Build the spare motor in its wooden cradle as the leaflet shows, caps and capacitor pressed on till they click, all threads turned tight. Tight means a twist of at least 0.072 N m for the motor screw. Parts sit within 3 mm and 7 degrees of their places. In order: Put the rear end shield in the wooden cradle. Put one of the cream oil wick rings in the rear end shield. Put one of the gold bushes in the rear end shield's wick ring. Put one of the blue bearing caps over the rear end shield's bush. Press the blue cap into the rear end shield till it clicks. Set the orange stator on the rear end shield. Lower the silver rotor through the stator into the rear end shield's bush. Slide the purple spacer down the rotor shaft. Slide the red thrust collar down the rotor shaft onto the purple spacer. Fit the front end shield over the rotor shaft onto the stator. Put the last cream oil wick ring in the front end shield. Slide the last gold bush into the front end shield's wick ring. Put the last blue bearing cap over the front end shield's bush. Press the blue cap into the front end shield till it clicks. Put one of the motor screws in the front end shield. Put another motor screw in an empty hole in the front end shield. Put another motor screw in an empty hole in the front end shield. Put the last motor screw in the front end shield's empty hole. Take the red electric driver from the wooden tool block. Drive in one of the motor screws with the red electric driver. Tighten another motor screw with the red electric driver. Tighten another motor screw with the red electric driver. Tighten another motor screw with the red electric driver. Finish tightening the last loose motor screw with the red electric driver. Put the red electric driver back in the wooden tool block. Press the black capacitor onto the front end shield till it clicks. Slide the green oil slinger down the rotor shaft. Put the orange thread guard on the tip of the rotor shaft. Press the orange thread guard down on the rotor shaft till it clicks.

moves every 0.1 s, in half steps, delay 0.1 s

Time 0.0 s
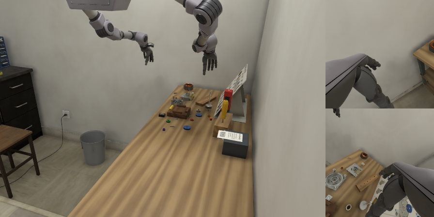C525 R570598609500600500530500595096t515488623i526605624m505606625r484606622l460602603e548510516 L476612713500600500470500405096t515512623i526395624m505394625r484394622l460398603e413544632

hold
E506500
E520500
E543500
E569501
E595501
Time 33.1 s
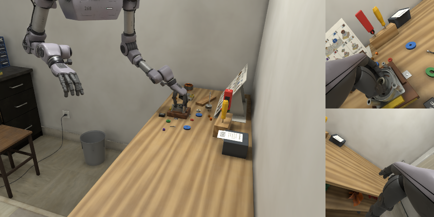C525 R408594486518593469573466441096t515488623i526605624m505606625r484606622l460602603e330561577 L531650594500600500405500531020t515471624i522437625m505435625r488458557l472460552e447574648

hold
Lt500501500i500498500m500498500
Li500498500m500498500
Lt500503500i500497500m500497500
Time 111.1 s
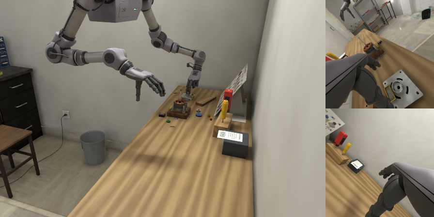C525 R494594490530593482593466482096t515488623i526605624m505606625r484606622l460602603e382561532 L553645659500600501538499592096t515511623i526395624m505395625r489460566l473462559e493563674

hold
hold
hold
hold
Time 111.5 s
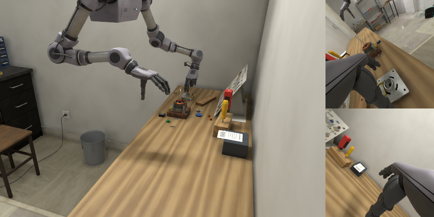C525 R495594491531593482593466484096t515488623i526605624m505606625r484606622l460602603e383561532 L552645661500600501537499593096t515511623i526395624m505395625r489460566l473462559e492563676

hold
hold
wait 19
L496516501
L493532501
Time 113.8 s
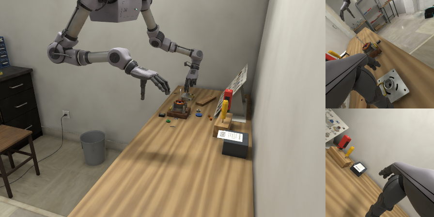C525 R495594491531593482593466484096t515488623i526605624m505606625r484606622l460602603e383561532 L552645661500600501537499593096t515511623i526395624m505395625r489460566l473462559e492563676

L492542499
L496542501499500498500
L497540500
L500534500
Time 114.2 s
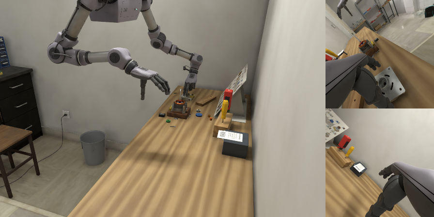C525 R495594491531593482593466484096t515488623i526605624m505606625r484606622l460602603e383561532 L550654661500600500537500593096t515511623i526395624m505395625r489460566l473462559e495565671

L500526500
L500518500
L500508500
hold
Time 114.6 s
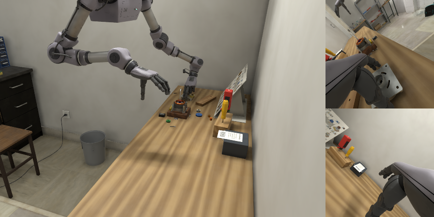C525 R495594491531593482593466484096t515488623i526605624m505606625r484606622l460602603e383561532 L550659661500600500537500593096t515511623i526395624m505395625r489460566l473462559e499565667

hold
hold
hold
L501500502
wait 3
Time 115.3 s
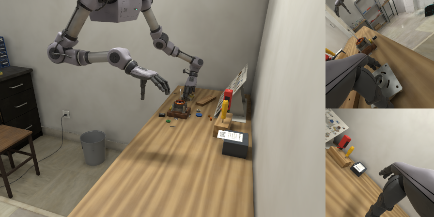C525 R495594491531593482593466484096t515488623i526605624m505606625r484606622l460602603e383561532 L551659661500600500537500593096t515511623i526395624m505395625r489460566l473462559e499565667

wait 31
Lt500493501i499506501m500503500
Lt500490501i499509501m500506500
Lm500509500
Lt500493500m500510500
Lt500499500i500499500m500506500
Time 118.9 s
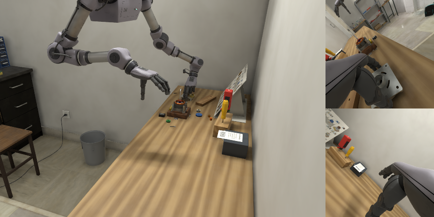C525 R495594491531593482593466484096t515488623i526605624m505606625r484606622l460602603e383561532 L551659661500600500537500593087t515503624i525403625m505401625r489460566l473462559e499565667

Lt500493501i500504501m500502501
Lt500484501i499509501m500506500r500500498l500500498
Lt501475500i499512501m500510500r500500497
Lt501474500i499512501m500512500l500500497
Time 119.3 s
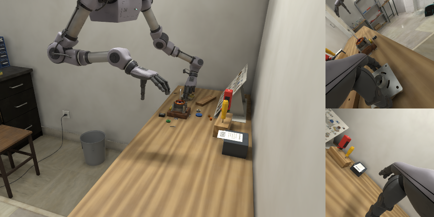C525 R495594491531593482593466484096t515488623i526605624m505606625r484606622l460602603e383561532 L551659661500600500537500593084t515502624i525403625m505403625r489460565l473462559e499565667

L500496500i499513501m500512500r500500497
L501492502r500500497l500500498
L501486502l500500498
L501480502t502475500r500500497l500500498
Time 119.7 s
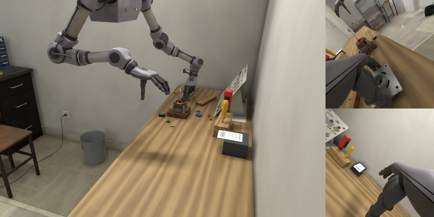C525 R495594491531593482593466484096t515488623i526605624m505606625r484606622l460602603e383561532 L551658661500600500537500593083t514501624i525404625m505403625r489460561l473462556e499565667

L497466503503498503500
L492458507505494506500r500499497l500499498
L479470516516484515500
L467488526527472522500
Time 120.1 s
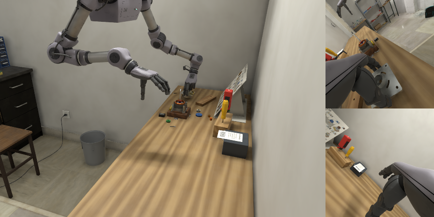C525 R495594491531593482593466484096t515488623i526605624m505606625r484606622l460602603e383561532 L550651662497600503534498594083t514501624i525404625m505403625r488459558l473462553e492564673

L460496530534464526500r500499499l500499498
L460494533539460527500
L464490532539458524500
L464488529540456521500
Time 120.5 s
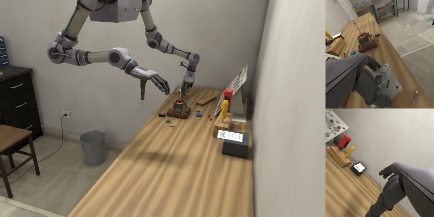C525 R495594491531593482593466484096t515488623i526605624m505606625r484606622l460602603e383561532 L541649669476594524512478597083t514501624i525404625m505403625r488458556l472460551e486565676

L464486529540454518500
L469484525540454515500
L470482523542452511500
L472482519539452508500
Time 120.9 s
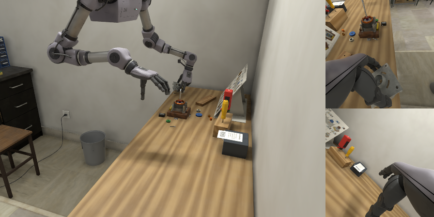C525 R495594491531593482593466484096t515488623i526605624m505606625r484606622l460602603e383561532 L534646675457583537488455588083t514501624i525404625m505403625r488458556l472460551e481565678

L473480518538450504500t503475500r500499499l500499500
L476480515538450501500
L479480513538450498500
L481480511536450495500
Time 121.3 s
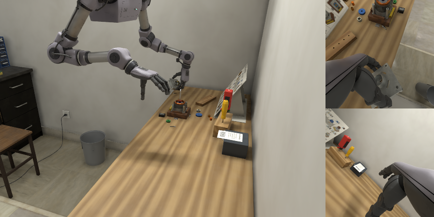C525 R495594491531593482593466484096t515488623i526605624m505606625r484606622l460602603e383561532 L528642679441570540463432564083t515501624i525404625m505403625r488457556l472460551e474564680

L484478512535450491500
L485476510535450488500
L487476506534448487500
L488478505531448484500
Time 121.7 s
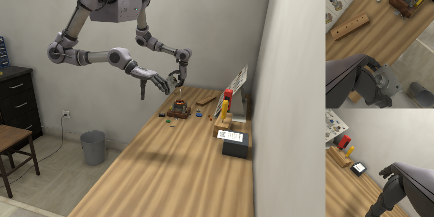C525 R495594491531593482593466484096t515488623i526605624m505606625r484606622l460602603e383561532 L523637681431564532440423523083t515501624i525404625m505403625r488457556l472460551e466562683

L492476507530450479500
L494474505528450478500
L495474504527448476500
L498472504524448473500
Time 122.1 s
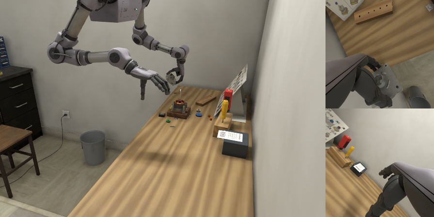C525 R495594491531593482593466484096t515488623i526605624m505606625r484606622l460602603e383561532 L522632682430568522429431488083t515501624i525404625m505403625r488457555l472460551e462561685

L500470503522450470500
L500470503521452469500
L501466502519450464500
L503464503517452464500
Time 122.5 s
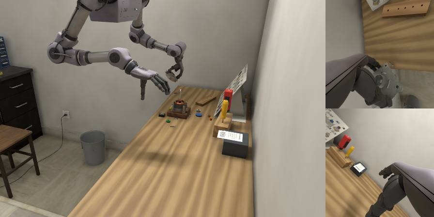C525 R495594491531593482593466484096t515488623i526605624m505606625r484606622l460602603e383561532 L522627682440579510427451452083t515501624i525404625m505403625r488457555l472460551e456558688

L505462503515452463500
L505460503514454461500
L506458500511454458500
L504458502507456459500
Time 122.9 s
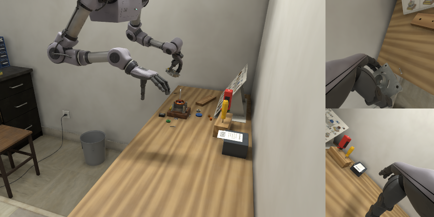C525 R496594491531593482593466484096t515488623i526605624m505606625r484606622l460602603e383561532 L524620682461592503439476425083t516501624i525404625m505403625r488457555l472460551e450556690

L504460502505462464500
L504460502504466465500
L504466499503472470500
L503474500502478477500
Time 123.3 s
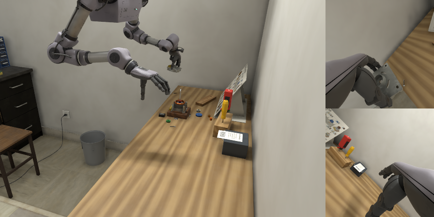C525 R495594491531593482593466484096t515488623i526605624m505606625r484606622l460602603e383561532 L526612682487599500458494409083t516501624i525404625m505403625r488457555l472460551e446552692

L503492500501486486500
L501506502501492492500
hold
hold
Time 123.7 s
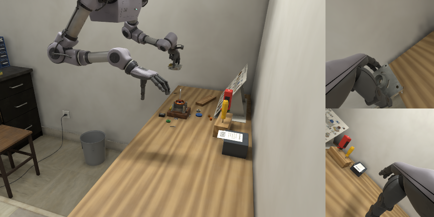C525 R495594491531593482593466484096t515488623i526605624m505606625r484606622l460602603e383561532 L527610682500600500469500405083t516501624i525404625m505403625r488457555l472460551e443553690

hold
L500500500 B500499500
B502493500
Lt500475500 B506483500
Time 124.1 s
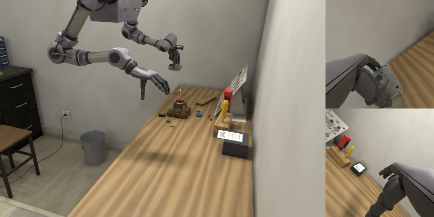C525 R495594491531593482593466484096t515488623i526605624m505606625r484606622l460602603e383561531 L527610682500600500469500405083t516501624i525404625m505403625r488457555l472460551e443553689

B510471500
B513460500
B516451500
B519443500
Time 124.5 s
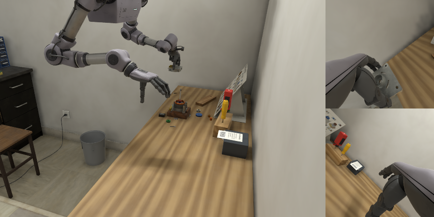C525 R496594480531593482593466484096t515488623i526605624m505606625r484606622l460602603e383561521 L527610672500600500469500405083t514501624i525404625m505403625r488457555l472460551e443553679

B521439501
Lt503475500 B522436501
B522435501
B521435500
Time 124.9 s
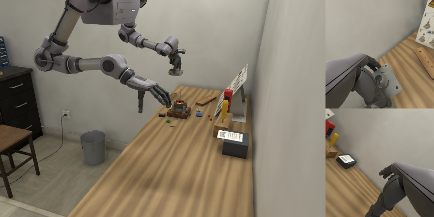C525 R496594454531593482593466484096t515488623i526605624m505606625r484606622l460602603e384561495 L527610646500600500469500405083t514501624i525404625m505403625r488457555l472460551e444553653

B520439500
B519444500
B516453500
B512463500
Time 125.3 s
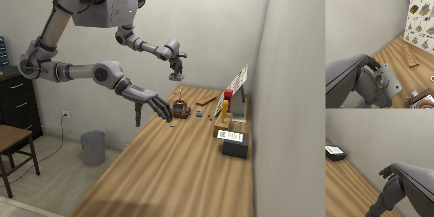C525 R497594425531593482593466484096t515488623i526605624m505606625r484606622l460602603e384561463 L527610616500600500469500405083t515501624i525404625m505403625r488457555l472460551e444553621

B509474501
B505485501
hold
hold
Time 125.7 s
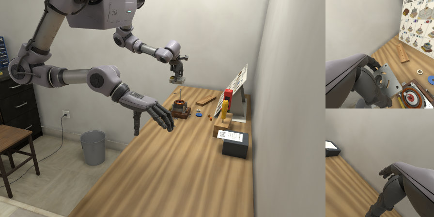C525 R497594414531593482593466484096t515488623i526605624m505606625r484606622l460602603e384561455 L527610606500600500469500405083t515501624i525404625m505403625r488457555l472460551e444553614

hold
hold
hold
hold
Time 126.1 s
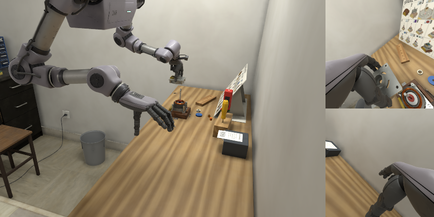C525 R497594415531593482593466484096t515488623i526605624m505606625r484606622l460602603e384561455 L527610606500600500469500405083t515501624i525404625m505403625r488457555l472460551e444553614

L500510500
L500522500
L502526499
L503520500500500497500
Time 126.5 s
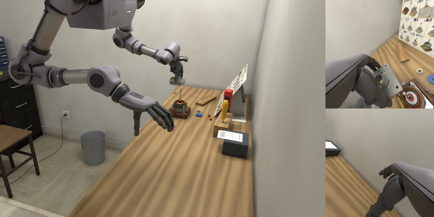C525 R497594415531593482593466484096t515488623i526605624m505606625r484606622l460602603e384561455 L527613606499600500469500405083t515501624i525404625m505403625r488457555l472460551e443554612

L501510502
L498504501
hold
hold
L505498488500500503500
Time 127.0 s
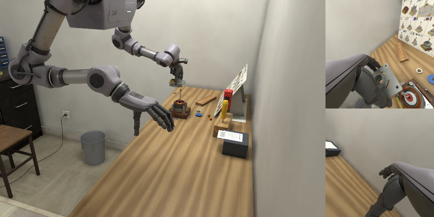C525 R497594415531593482593466484096t515488623i526605624m505606625r484606622l460602603e384561455 L527615606501600500469500405083t515501624i525404625m505403625r488457555l472460551e442556610

L510498475
L512500465500500503500
L512500468501500502500
L510500472503498503500
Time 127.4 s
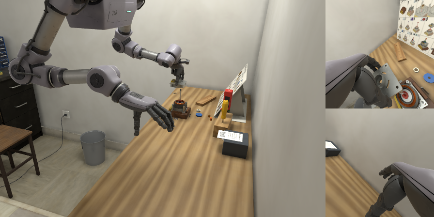C525 R497594415531593482593466484096t515488623i526605624m505606625r484606622l460602603e384561455 L529615601499600500469499405083t515501624i525404625m505403625r488457555l472460551e443562600

L510500475
L509500477
L509498479501500502500
L508500482
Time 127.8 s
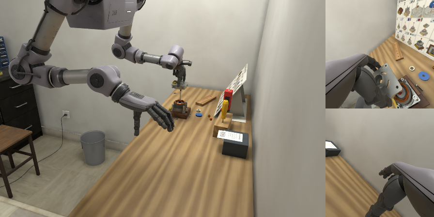C525 R497594415531593482593466484096t515488623i526605624m505606625r484606622l460602603e384561455 L531615597498600501470500405083t515501624i525404625m505403625r488457555l472460551e445567593

L507502486500500503500
L502512493
L499520498500500500500
L497526500
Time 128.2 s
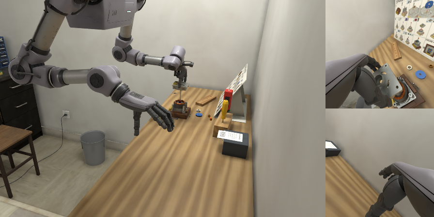C525 R497594415531593482593466484096t515488623i526605624m505606625r484606622l460602603e384561455 L532616594496600501470500405083t515501624i525404625m505403625r488457555l472460551e446569588

L498524501
L501518502
L501510502
L500506500
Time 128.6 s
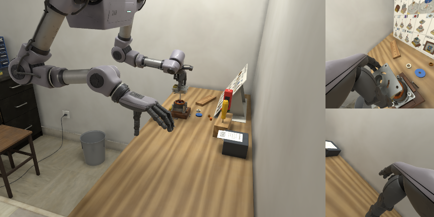C525 R497594415531593482593466484096t515488623i526605624m505606625r484606622l460602603e384561455 L532621594496600501470500405083t515501624i525404625m505403625r488457555l472460551e446570587

L500506500
L500506500
L500508500
L500514500
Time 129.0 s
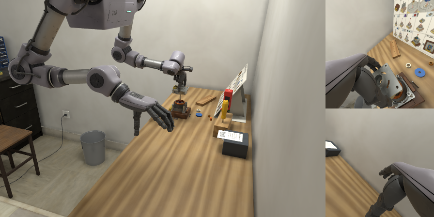C525 R497594415531593482593466484096t515488623i526605624m505606625r484606622l460602603e384561455 L532622594496600501470500405083t515501624i525404625m505403625r488457555l472460551e445570586

L500522500
L500536500
L500548500
L500558500
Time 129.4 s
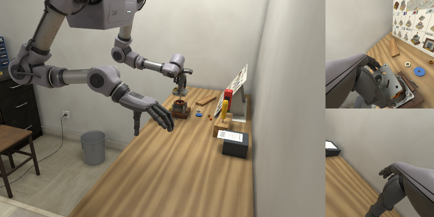C525 R497594415531593482593466484096t515488623i526605624m505606625r484606622l460602603e384561455 L532628594496600501470500405083t515501624i525404625m505403625r488457555l472460551e446570584

L500556500
L498542501
L498524501
L501512502
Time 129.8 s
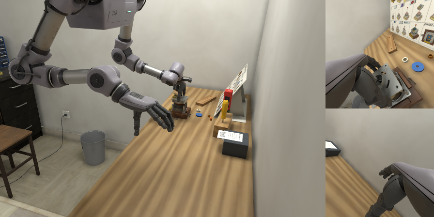C525 R497594415531593482593466484096t515488623i526605624m505606625r484606622l460602603e384561455 L532638594496600501470500405083t515501624i525404625m505403625r488457555l472460551e447571582

L500508500
L500506500
L500504500
L500502500
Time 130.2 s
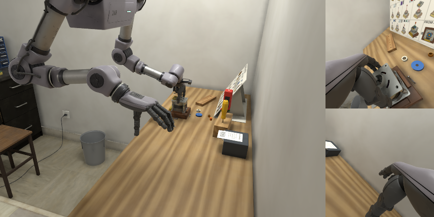C525 R497594415531593482593466484096t515488623i526605624m505606625r484606622l460602603e384561455 L532640594496600501470500405083t515501624i525404625m505403625r488457555l472460551e447572581

L500502500
hold
hold
hold
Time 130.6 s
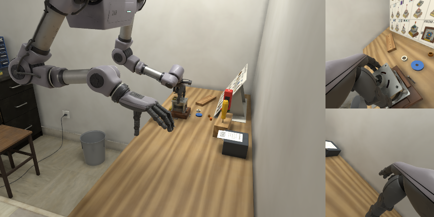C525 R497594415531593482593466484096t515488623i526605624m505606625r484606622l460602603e384561455 L532640594497600501470500405083t515501624i525404625m505403625r488457555l472460551e447572581

Lt501487501i500507501m500506500
L500500500500502500500t499500500i500501500m500501500
Lt500501500i500499500m500499500
hold
Lt500500501i500499500m500499500
Lt500500501i500499500m500499500
Lt500504500i500496500m500495500r500500501
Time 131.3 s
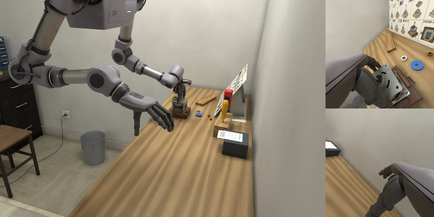C525 R497594415531593482593466484096t515488623i526605624m505606625r484606622l460602603e384561455 L532640594497600501469500405087t515504624i525402625m505402625r488457555l472460551e447572581

Lt500507499i501493500m500492500r500502505l500501504
Li500496500m500494500r500503506
Lm500498500r500502507l500501504
L500498500t500496501i500505501m500502500r500501506l501502506
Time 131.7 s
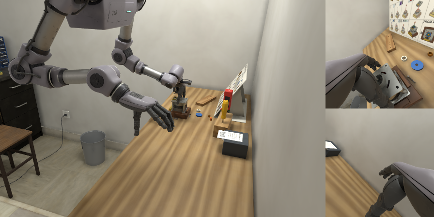C525 R497594415531593482593466484096t515488623i526605624m505606625r484606622l460602603e384561455 L532640594497600501469500405096t515510624i526395625m505395625r488459560l472460554e447572581

L500480500t500492501i499508501m500506500
L501460502t500489501i499510500m500509500
L504436502t500489500i499510500m500510500r500500501
L506420500t500490500i499510500m500510500
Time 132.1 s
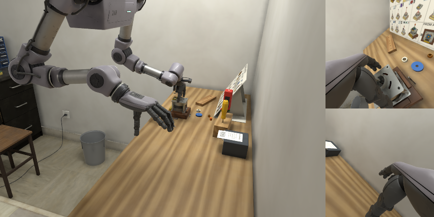C525 R497594415531593482593466484096t515488623i526605624m505606625r484606622l460602603e384561455 L532636594497600501469500405085t515503625i525404626m505400625r489460566l473463559e446571582

L507406502t500490500i499510500m500510500
L514400504500500500500t500490500i499510500m500511500
L533408511499500498500t500490500i499510500m500511500
L557424517t500491500i499510500m500511500
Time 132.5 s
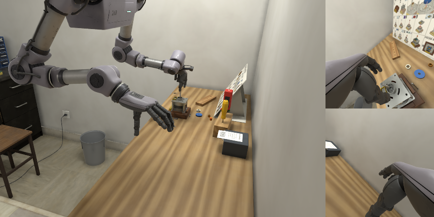C525 R497594415531593482593466484096t515488623i526605624m505606625r484606622l460602603e384561455 L533618595497600501469500405060t515490625i524417626m505414625r489460566l473463560e447569588

L582450527t500491500i500505500m500511500
L594482529500500500500t500497500i500505500m500505500
L593518531t500497500m500505500
L580546526t500499499i500503499m500501499
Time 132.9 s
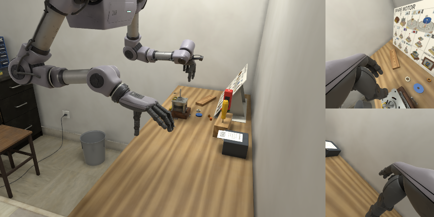C525 R497594415531593482593466484096t515488623i526605624m505606625r484606622l460602603e384561455 L551608600498600501469500405039t515480625i523427626m505426625r489460566l473463560e467568597

L551574516500500497500t501491498i500506499m500505499r500500498l500500499
L528594508t500498500i500501500m500501500r500499500l500500499
L510608502500500497500t500494499i500503499m500503499r500500499
L506606500t499502501i500498501m500499501r500500501l500500501
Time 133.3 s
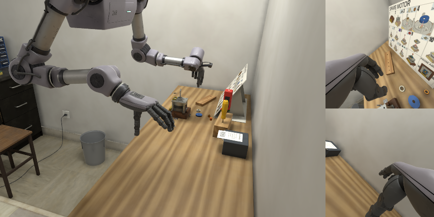C525 R497594415531593482593466484096t515488623i526605624m505606625r484606622l460602603e384561455 L561623603498600500469500405030t516475624i522431625m505430625r489460565l473463559e472571590

L503598500500500497500i500498500l500500501
L502588499m500499501
L500572500i500499500
L502560499499500498500t500501500
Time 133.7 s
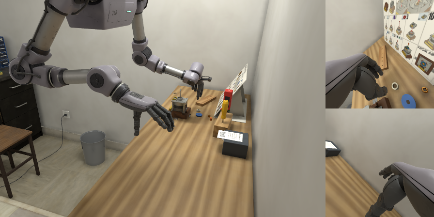C525 R497594415531593482593466484096t515488623i526605624m505606625r484606622l460602603e384561455 L562640604499600500469500405032t515476625i523430625m505429626r489460566l473463560e474573585

L501546502
L500532500
L499518498
hold
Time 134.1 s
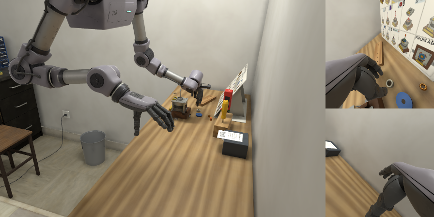C525 R497594415531593482593466484096t515488623i526605624m505606625r484606622l460602603e384561455 L562650604499600500469500405033t515477625i523429625m505429626r489460566l473463560e477574581

hold
hold
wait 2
L500500503
hold
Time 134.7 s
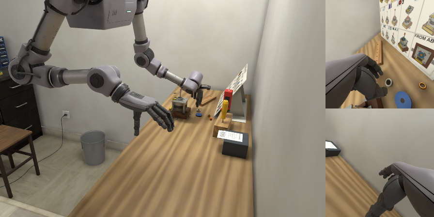C525 R497594415531593482593466484096t515488623i526605624m505606625r484606622l460602603e384561455 L562651604500600500469500405033t515477625i523429625m505429626r489460566l473463560e477574581

hold
hold
L507512502
L511524504502500499500
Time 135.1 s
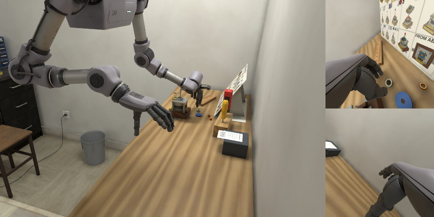C525 R497594415531593482593466484096t515488623i526605624m505606625r484606622l460602603e384561455 L562651604500600500469500405033t515477625i523429625m505429626r489460566l473463560e477574581

L511532504
L507532502
L504530502
L502524499499498498500
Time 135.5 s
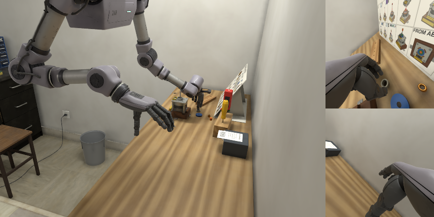C525 R497594415531593482593466484096t515488623i526605624m505606625r484606622l460602603e384561455 L564658605500600500469500405033t515477625i523429625m505429626r489460566l473463560e483574577

L500520500
L498514501
hold
hold
